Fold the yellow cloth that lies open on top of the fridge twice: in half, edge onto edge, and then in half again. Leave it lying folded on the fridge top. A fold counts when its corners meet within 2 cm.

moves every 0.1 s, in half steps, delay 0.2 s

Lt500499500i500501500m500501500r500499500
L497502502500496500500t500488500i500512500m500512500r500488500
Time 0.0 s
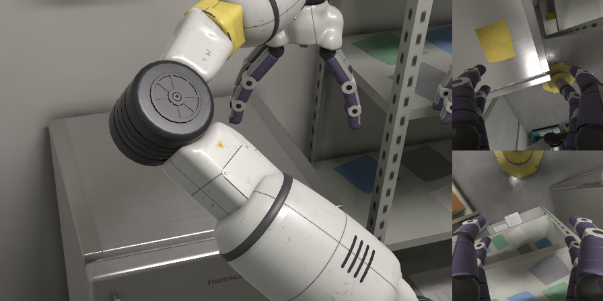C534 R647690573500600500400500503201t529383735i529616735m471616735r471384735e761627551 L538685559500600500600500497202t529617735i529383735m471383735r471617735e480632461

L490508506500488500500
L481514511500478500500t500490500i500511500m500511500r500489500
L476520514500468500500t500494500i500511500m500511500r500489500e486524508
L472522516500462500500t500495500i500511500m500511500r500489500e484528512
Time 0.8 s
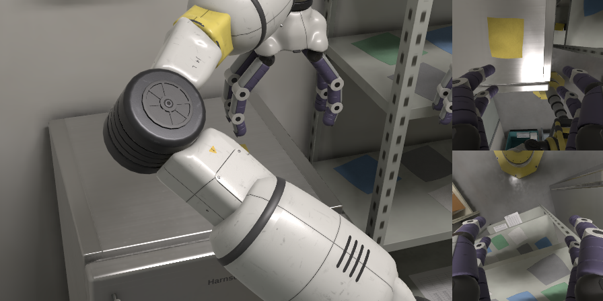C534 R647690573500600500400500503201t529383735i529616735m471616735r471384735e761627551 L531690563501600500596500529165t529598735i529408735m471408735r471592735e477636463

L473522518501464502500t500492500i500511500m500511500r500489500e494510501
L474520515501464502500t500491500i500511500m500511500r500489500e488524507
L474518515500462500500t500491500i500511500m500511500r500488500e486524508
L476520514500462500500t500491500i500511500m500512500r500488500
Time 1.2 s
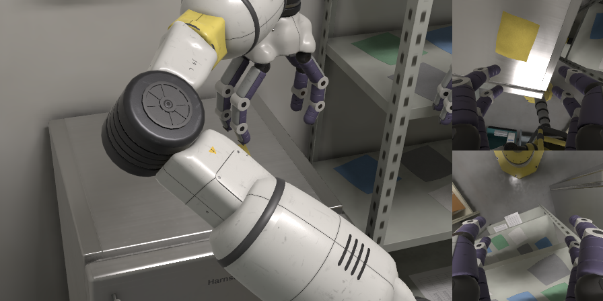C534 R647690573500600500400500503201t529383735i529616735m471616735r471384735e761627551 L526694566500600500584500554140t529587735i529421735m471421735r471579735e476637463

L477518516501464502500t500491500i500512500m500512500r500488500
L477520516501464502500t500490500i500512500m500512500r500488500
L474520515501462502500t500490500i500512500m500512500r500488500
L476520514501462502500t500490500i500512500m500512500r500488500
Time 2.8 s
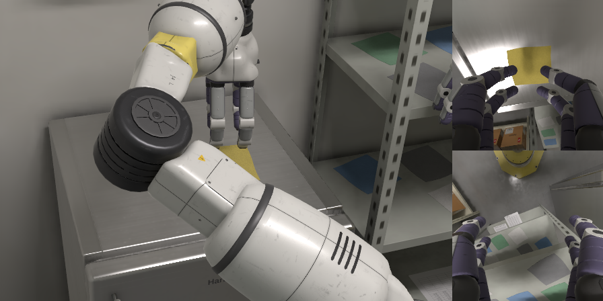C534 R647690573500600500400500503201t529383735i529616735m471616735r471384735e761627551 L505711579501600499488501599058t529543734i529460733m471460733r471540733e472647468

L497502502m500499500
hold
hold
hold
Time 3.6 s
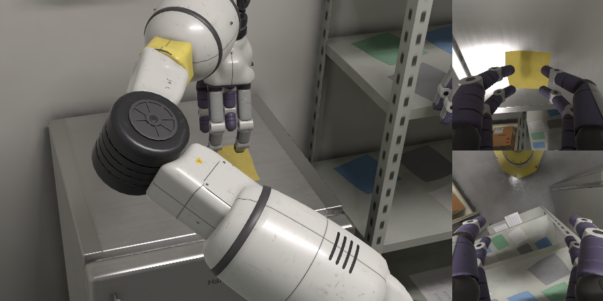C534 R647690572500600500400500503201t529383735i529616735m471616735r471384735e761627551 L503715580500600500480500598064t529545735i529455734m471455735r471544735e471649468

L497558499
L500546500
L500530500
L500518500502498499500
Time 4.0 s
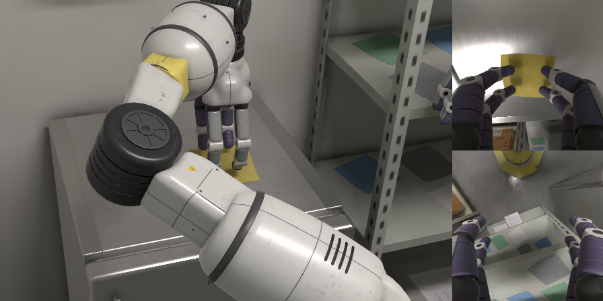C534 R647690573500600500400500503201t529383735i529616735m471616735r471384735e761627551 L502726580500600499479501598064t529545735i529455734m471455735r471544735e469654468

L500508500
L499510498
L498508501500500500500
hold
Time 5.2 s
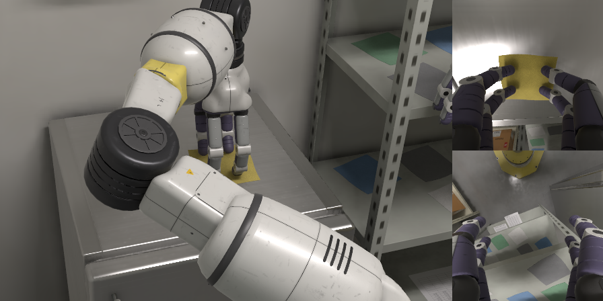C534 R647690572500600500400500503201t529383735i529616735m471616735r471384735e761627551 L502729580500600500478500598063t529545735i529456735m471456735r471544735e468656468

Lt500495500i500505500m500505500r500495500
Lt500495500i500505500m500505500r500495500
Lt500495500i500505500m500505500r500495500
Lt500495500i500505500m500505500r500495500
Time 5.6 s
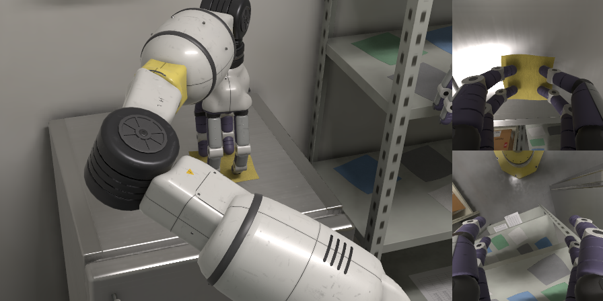C534 R647690572500600500400500503201t529383735i529616735m471616735r471384735e761627551 L502729580500600500478500598051t529539735i529462734m471461734r471538734e468656468

L500506500t500495500i500504500m500504500r500495500
Lt500495500i500504500m500504500r500495500
Lt500496500i500504500m500504500r500495500
Lt500496500i500504500r500495500
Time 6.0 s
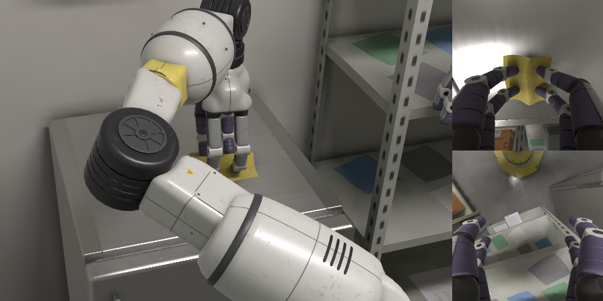C534 R647690572500600500400500503201t529383735i529616735m471616735r471384735e761627551 L502729580500600500478500598040t529532734i529467734m471467734r471532734e468656468

L499508498t500496500i500504500m500504500r500495500
Lt500496500i500504500r500495500
Lt500496501m500503501r500495500
L498506501t500496501i500499501m500503501r500495500
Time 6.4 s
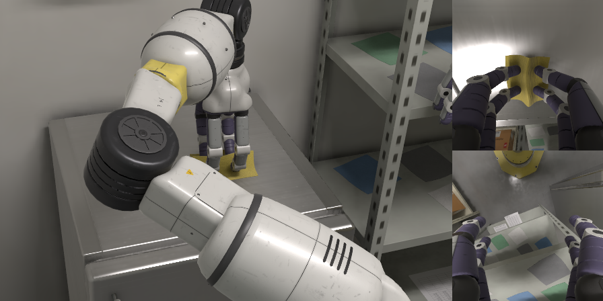C534 R647690572500600500400500503201t529383735i529616735m471616735r471384735e761627551 L502729580500600500478500598030t529527734i529472734m471471734r471527734e468656468

Lt500496500m500504501r500495500
Lt500495500m500505500r500495500
L499508498t500495500i500498500m500505500r500495500
Lt500495500m500505500r500495500
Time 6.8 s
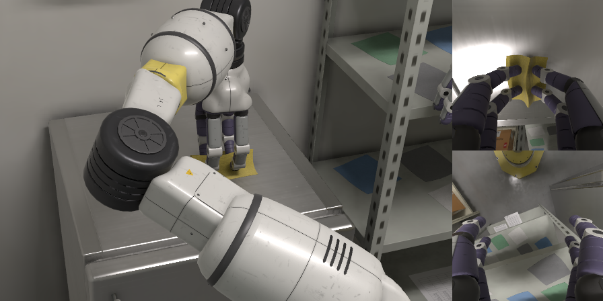C534 R647690572500600500400500503201t529383735i529616735m471616735r471384735e761627551 L502729581500600500478500598023t529522735i529473734m471475734r471521734e467656468

Lt500495500m500504500r500495500
Lt500496500m500504500r500495500
Lt500496500m500504500r500495500
Lt500496501m500504501r500495500
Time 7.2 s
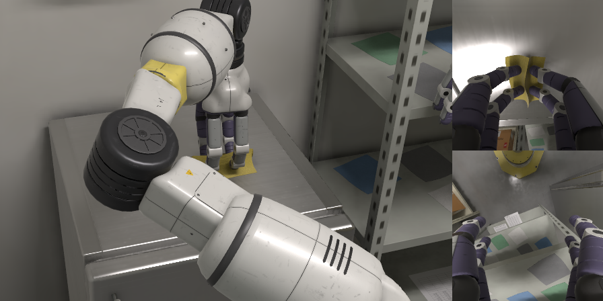C534 R647690572500600500400500503201t529383735i529616735m471616735r471384735e761627551 L502729580500600500478500598018t529516734i529472734m471480734r471516735e467656468

Lt500496501m500504501r500495500
Lt500496500m500505500r500494499
Lt500498500m500501500r500498499
Lt500497499i500505499m500506498r500493497
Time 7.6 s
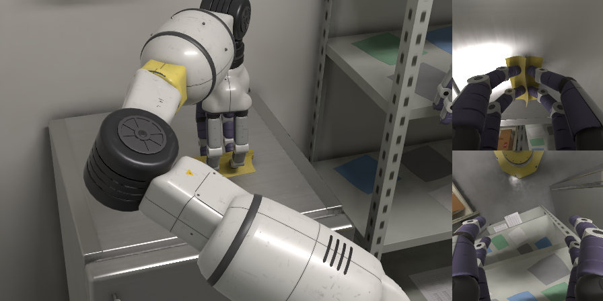C534 R647690572500600500400500503201t529383735i529616735m471616735r471384735e761627551 L502729580500600500478500598012t529510735i529472734m471484735r471511735e467656468

Lt500495497i500509497m500510496r500489495
Lt500494497i500511497m500512496r500487495
hold
hold
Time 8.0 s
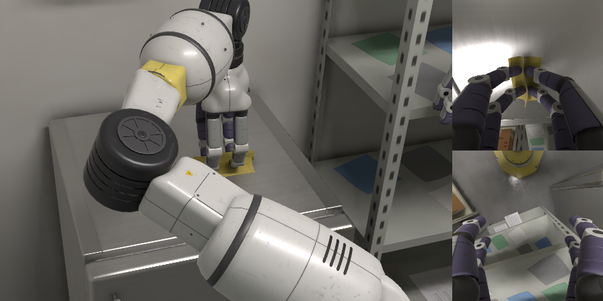C534 R647690572500600500400500503201t529383735i529616735m471616735r471384735e761627551 L502729580501600500478500598005t529505733i529475733m471484735r471510735e467657468

L500498500t500496498i500507498m500514495r500485494
L500490500t500492496i500512495m500519492r500480491
L500476500t500491496i500513495m500520491r500479490
L500462500501500502500
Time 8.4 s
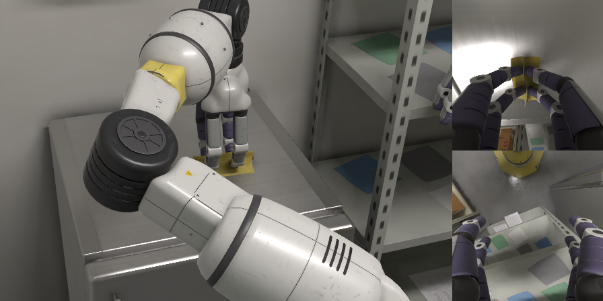C534 R647690573500600500400500503201t529383735i529616735m471616735r471384735e761627551 L502729580501600500478500598001t529504733i529478733m471484735r471510735e467657468

L501456502509500504500
L500458504517500506500
L499460510527500507500
L498462517535500507500
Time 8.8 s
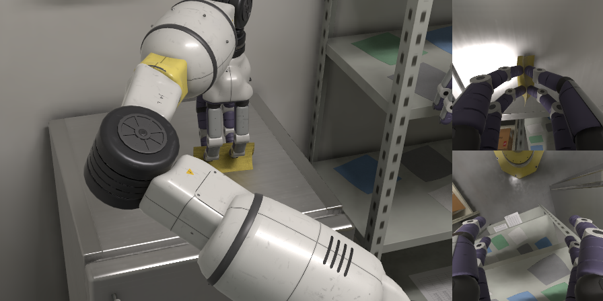C534 R647690573500600500400500503201t529383735i529616735m471616735r471384735e761627551 L502721581499600504478496597000t529504733i529478733m471484735r471510735e468655467

L498478520536500506500e465546449
L499492522539500507500
L495508524539500507500
L498510524539502507500m500521491
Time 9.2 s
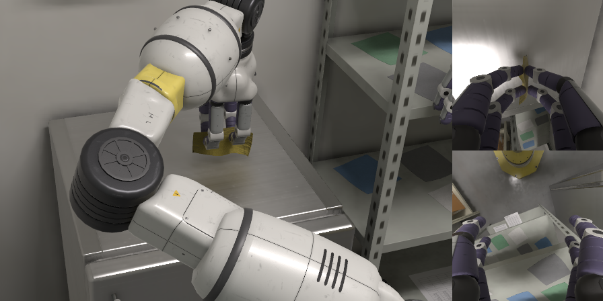C534 R647690572500600500400500503201t529383735i529616735m471616735r471384735e761627551 L501715585493596527479472594000t529504733i529478733m471484735r471510735e463659458

L500512523539502507500
L498516520538500505500
L499518514534500506500
L501514509528502504500
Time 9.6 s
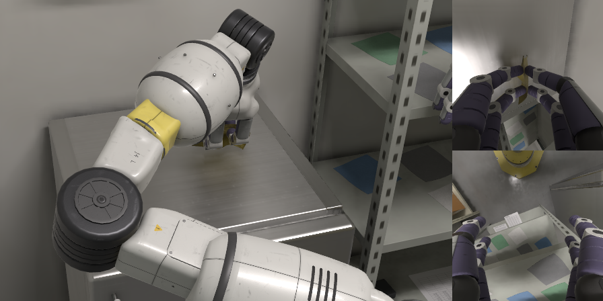C534 R647690573500600500400500503201t529383735i529616735m471616735r471384735e761627551 L501716592487584552482447582000t529504733i529478732m471485735r471510735e457669448

L501510506518502503500
hold
L500502500
hold
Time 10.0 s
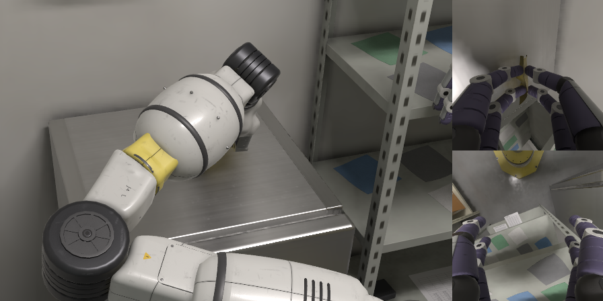C534 R647690572500600500400500503201t529383735i529616735m471616735r471384735e761627551 L501718594485574565484433573000t529504733i529478732m471485735r471510735e453679441

L499500498499500498500
hold
hold
L502508492
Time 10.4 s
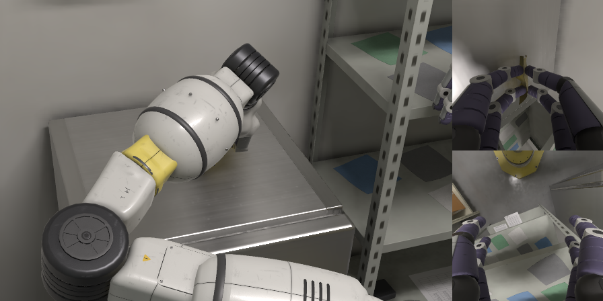C534 R647690573500600500400500503201t529383735i529616735m471616735r471384735e761627551 L501718594485574565484433572000t529504733i529478732m471485735r471510735e453679440

L504516479
L507520465e493520472
L511520459e492522467
L511520452
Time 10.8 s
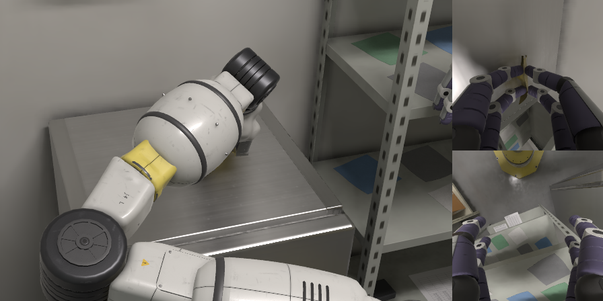C534 R647690573500600500400500503201t529383735i529616735m471616735r471384735e761627551 L501720591485574565483433573000t529504733i529478732m471485735r471510735e453681439

L511520452
L510518457
L509514464
L504508479
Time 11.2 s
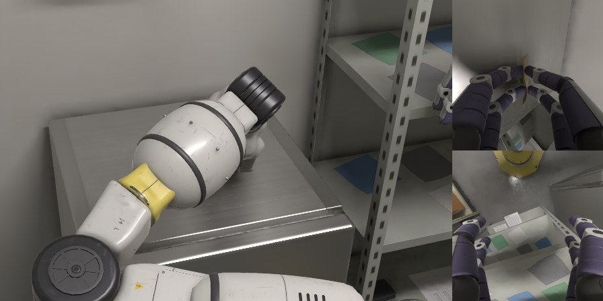C534 R647690573500600500400500503201t529383735i529616735m471616735r471384735e761627551 L503724581485574566484433572000t529504733i529478732m471485735r471510735e451687432

hold
hold
L501500502
Lt500492496m500520491
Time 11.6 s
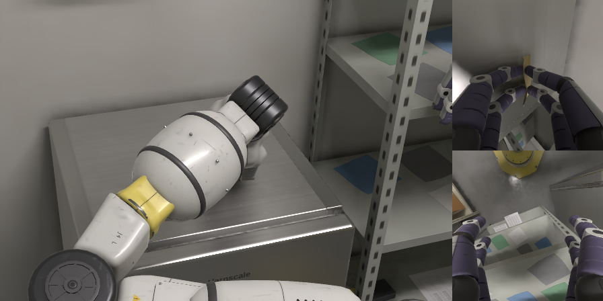C534 R647690573500600500400500503201t529383735i529616735m471616735r471384735e761627551 L504725578485574566484433572000t529504733i529478732m471485735r471510735e451691429

L501498497t500503499i500505498m500509495r500492495
L500496493t500524502i500490501m500488499r500516499
L503494485t500529502i500479502m500473500r500532500
L506492478t500533502i500477503m500470501r500535501
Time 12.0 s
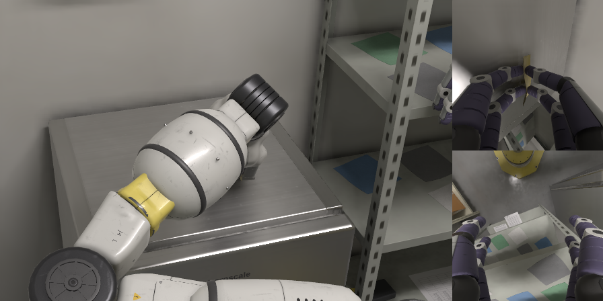C534 R647690573500600500400500503201t529383735i529616735m471616735r471384735e761627551 L504725577485574565484433573001t529506732i529479732m471484734r471510734e451690429

L510490469m500480501r500522501
L510490462i500492501
L508486458498502501500t500503500
L507478461497506502500i500499500
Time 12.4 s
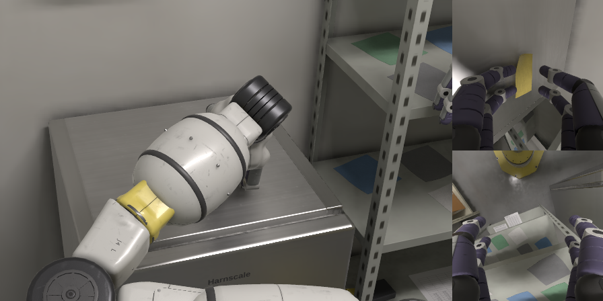C534 R647690573500600500400500503201t529383735i529616735m471616735r471384735e761627551 L506723572485574565484433572059t529542735i529458735m471457734r471543735e450693427

L504476472492516502500m500500501
L503480482486526504500m500501500
L498486497482532506500m500501500
L498488504482532508500
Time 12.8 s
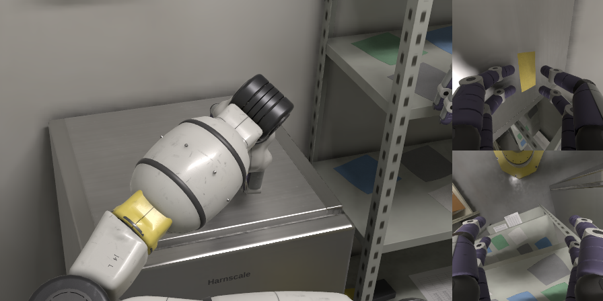C534 R647690572500600500400500503201t529383735i529616735m471616735r471384735e761627551 L507719565489576564491435575063t529544735i529456735m471455735r471544735e450697423

L495492508482532508500
L495492508483532507500
L496494509483534507500
L497494511483532507500
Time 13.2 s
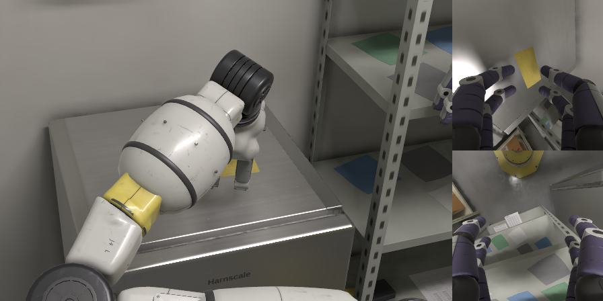C534 R647690572500600500400500503201t529383735i529616735m471616735r471384735e761627551 L507717565499583555513445583063t529544735i529456735m471456735r471544735e450693425

L497496511483532507500
L496496509484532509500
L497496511484532509500
L497496511484532509500
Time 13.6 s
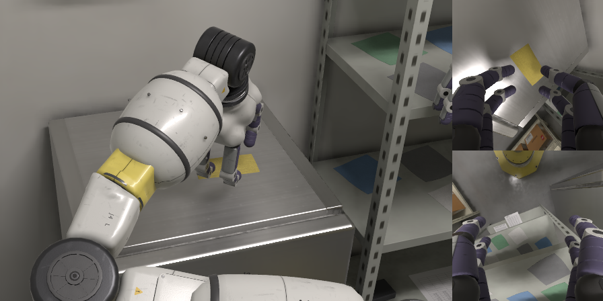C534 R647690573500600500400500503201t529383735i529616735m471616735r471384735e761627551 L507717566507589544536456582063t529544735i529456735m471456735r471544735e451687431

L498494513483532507500
L497496511483532507500e514454540
L497496511484532509500
L497496511484530509500
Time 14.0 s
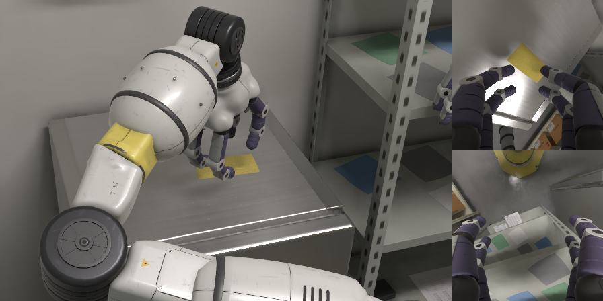C534 R647690572500600500400500503201t529383735i529616735m471616735r471384735e761627551 L506716568511594531558468575063t529544735i529456735m471456735r471544735e453679439

L498498513484532509500
L498498513484532509500
L500496512484532509500e525456550
L500496512483532510500e529450550
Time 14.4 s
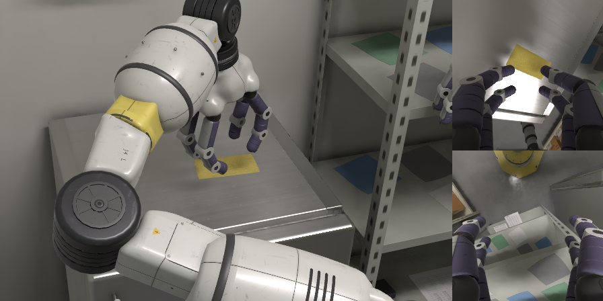C534 R647690573500600500400500503201t529383735i529616735m471616735r471384735e761627551 L506716570512598517576480562063t529544735i529456735m471456735r471544735e457671449

L498496513483532510500
L498496513483532510500
L498498513484532509500
L500498512484532509500
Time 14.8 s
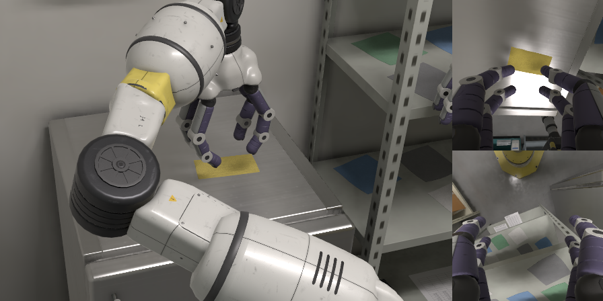C534 R647690573500600500400500503201t529383735i529616735m471616735r471384735e761627551 L505715571509600503590491543063t529544735i529456735m471456735r471544735e462662459

L499498510486526508500
L501498509491518508500
L500500504496508505500
hold
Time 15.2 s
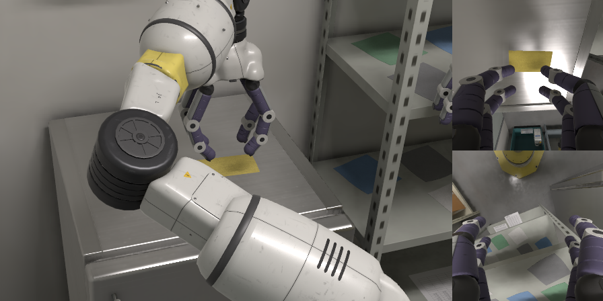C534 R647690573500600500400500503201t529383735i529616735m471616735r471384735e761627551 L505714573503600491597499524063t529544735i529456735m471456735r471544735e468658470

hold
hold
L502502499
L503522498
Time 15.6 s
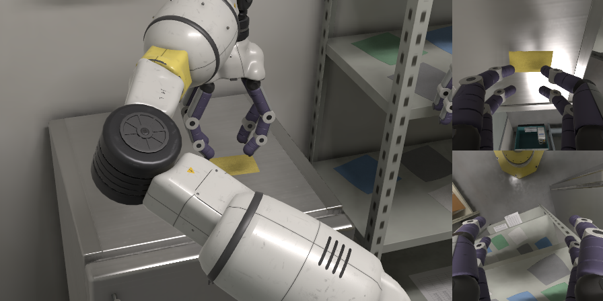C534 R647690573500600500400500503201t529383735i529616735m471616735r471384735e761628551 L505714573502599490598501522063t529544735i529456735m471456735r471544735e469657472

L506544494500498500500
L507560491500496500500
L509564492
L508556493
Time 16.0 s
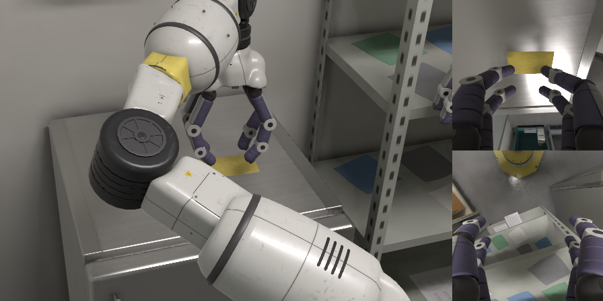C534 R647690573500600500400500503201t529383735i529616735m471616735r471384735e761628551 L506720572501599490597501523063t529544735i529456735m471456735r471544735e468659472

L506544494502498499500
L503530494
L500526496
L499518498t500503501
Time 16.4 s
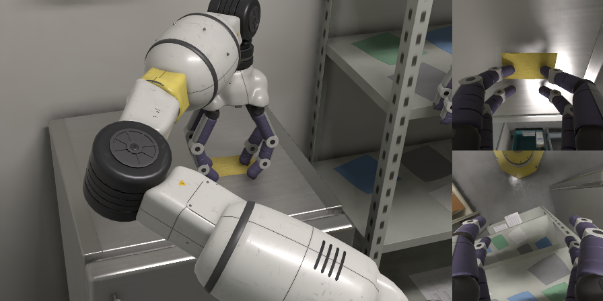C534 R647690572500600500400500503201t529383735i529616735m471616735r471384735e761628551 L507729571501600492597501525061t530542734i529456734m471456735r471544735e465663470

L497514499
hold
Lt500503502
Lt500503502i500499502
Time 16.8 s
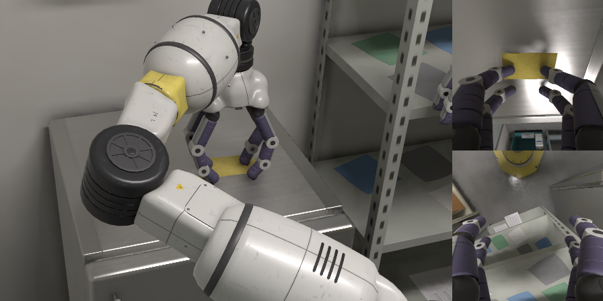C534 R647690572500600500400500503201t529383735i529616735m471616735r471384735e761628551 L507729571501600493597501525061t530543734i529457734m471456735r471544735e465664469

hold
L499514498
Lt500504501
hold
Li500498501
Lt500496501i500504501m500505500r500495500
Lt500495500i500505500
L500514500t500495500m500505500r500495500
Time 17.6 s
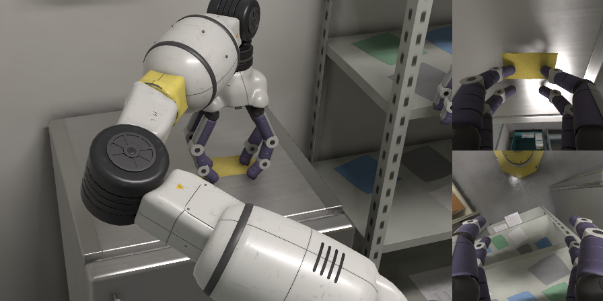C534 R647690572500600500400500503201t529383735i529616735m471616735r471384735e761628551 L507728571501600493597501525060t530543735i529457735m471456735r471544735e465664469

Lt500494500i500506500m500505500r500495500
Lt500495500m500505500r500495500
Lt500495500i500505500m500505500r500495500
Lt500501500i500505500m500505500r500495500
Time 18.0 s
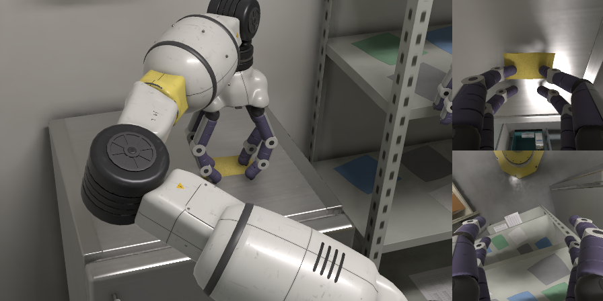C534 R647690572500600500400500503201t529383735i529616735m471616735r471384735e761628551 L507728571502600492597500525052t530538735i529461734m471462735r471538735e465664469

Lt500501500m500505500r500495500
Li500504500m500505500r500495500
Li500504500m500505500r500495500
Li500504500m500505500r500495500
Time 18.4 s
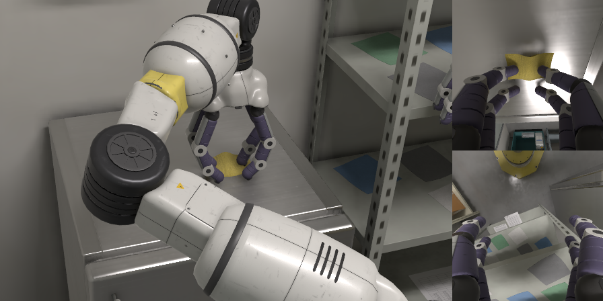C534 R647690572500600500400500503201t529383735i529616735m471616735r471384735e761628551 L507728571502600492597500525045t530536734i529465734m471468735r471532735e465664469

Lm500505500r500495500
Li500499501m500505500r500495500
Lm500505500r500495500
Lm500505500r500495500
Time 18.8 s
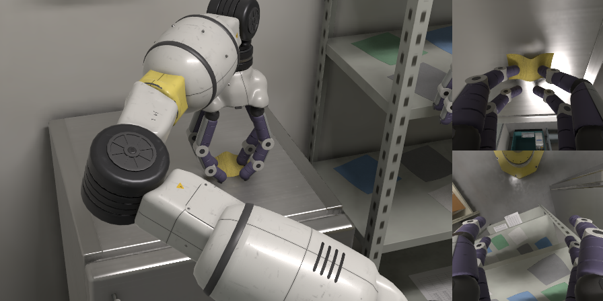C534 R647690572500600500400500503201t529383735i529616735m471616735r471384735e761628551 L507728571502600492597500525042t530536734i529468734m471474735r471526735e465664469

Lm500505500r500495500
Lm500505500r500495500
Lm500505500r500495500
Lm500505500r500495500
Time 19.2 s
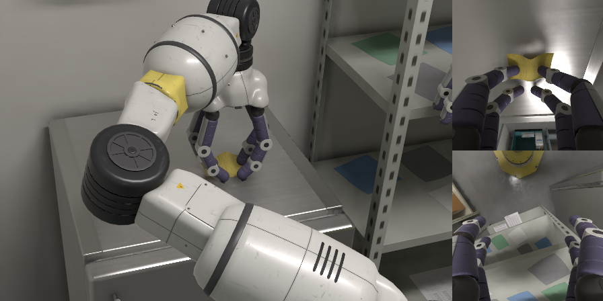C534 R647690572500600500400500503201t529383735i529616735m471616735r471384735e761628551 L507728571502600492597500525042t530536734i529468734m471480735r471520735e465664469

Lm500505500r500495500
L499514498m500505500r500495500
Lm500505500r500495500
Lm500505500r500495500
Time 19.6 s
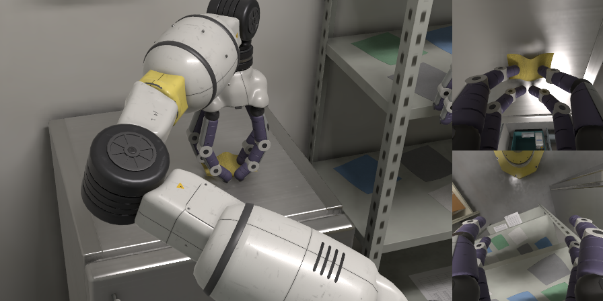C534 R647690572500600500400500503201t529383735i529616735m471616735r471384735e761628551 L507728571502600492597500525042t530536734i529468734m471486735r471514735e465664469

Lm500506500r500494500
Lm500507499r500493499
Lt500494499i500509498m500512495r500488495
Lt500486496i500520494m500522489r500478489
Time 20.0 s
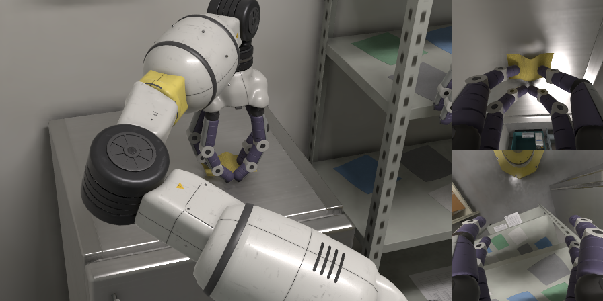C534 R647690572500600500400500503201t529383735i529616735m471616735r471384735e761628551 L507729571502600492597500525042t530536734i529468734m471489736r471511736e465664469

Lt500481494i500527490m500530484r500470484
Lt500485495i500521492r500470484
Lt500491498i500513496m500531485r500469485
Lt500494499m500532484r500468484
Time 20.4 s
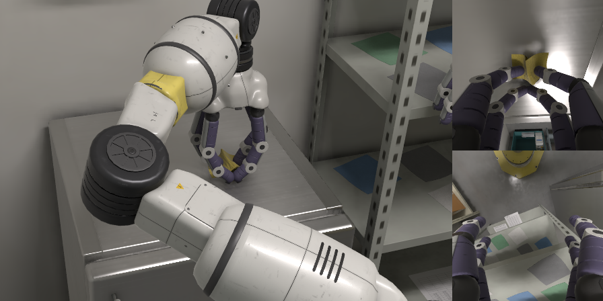C534 R647690572500600500400500503201t529383735i529616735m471616735r471384735e761628551 L507729571502600492597500524014t530524730i529484729m471490735r471510736e465664469

Li500507498
Lt500494499i500508498
hold
L500506500497500499500
Lt500494498i500509497
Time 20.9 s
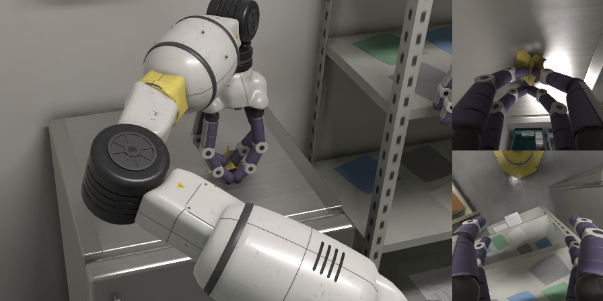C534 R647690572500600500400500503201t529383735i529616735m471616735r471384735e761628551 L507729571502600491597501525001t530518730i529491727m471491735r471509735e465664470

L500504500t500493498
L500494500
L500484500
L500470500i500510496
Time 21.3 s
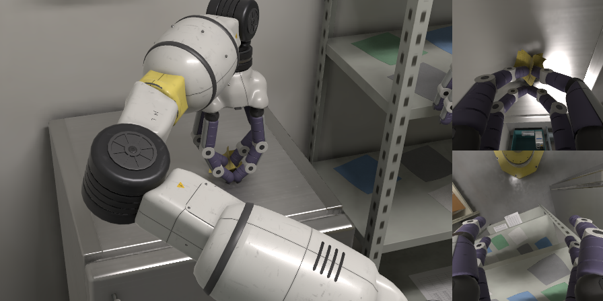C534 R647690572500600500400500503201t529383735i529616735m471616735r471384735e761628551 L507729571502600491597500525000t530517730i529491728m471491735r471509735e465664470

L500460500501500497500t500493497
L503456501503500489500
L505458501507500480500
L511460503511498471500e483512468
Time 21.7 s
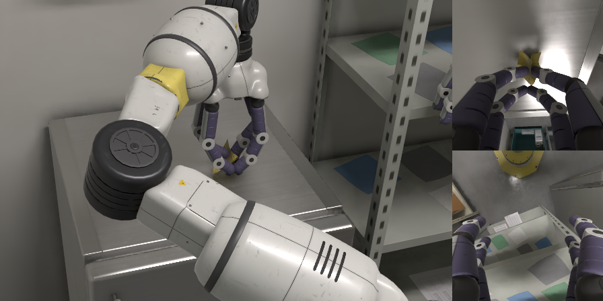C534 R647690573500600500400500503201t529383735i529616735m471616735r471384735e761628551 L508723571504600491597499524000t530517731i529492728m471491735r471509735e466663470

L516468504512498465500
L520482507513498462500
L521498508513498462500
L523510507514498461500t500492497
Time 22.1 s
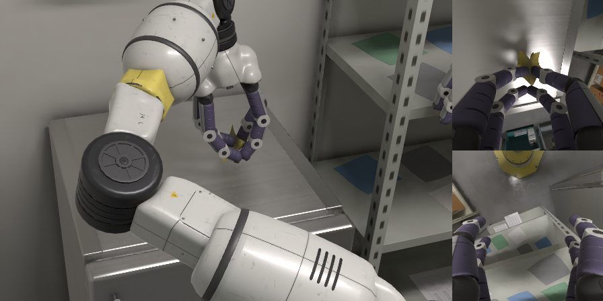C534 R647690572500600500400500503201t529383735i529616735m471616735r471384735e761627551 L511715572524597498594477524000t530518731i529492728m471491735r471509735e463665465

L523510507514498461500
L520514507514498461500
L517516506513498462500
L511518503512498465500
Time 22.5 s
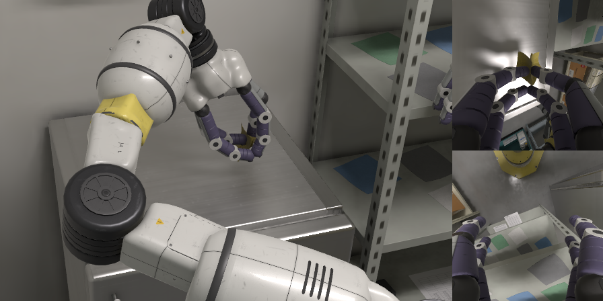C534 R647690572500600500400500503201t529383735i529616735m471616735r471384735e761627551 L516716574545589506586455522000t530518731i529492728m471491735r471509735e458675458

L506512503510498473500
L503506501507498484500
L503502501i500510496
hold
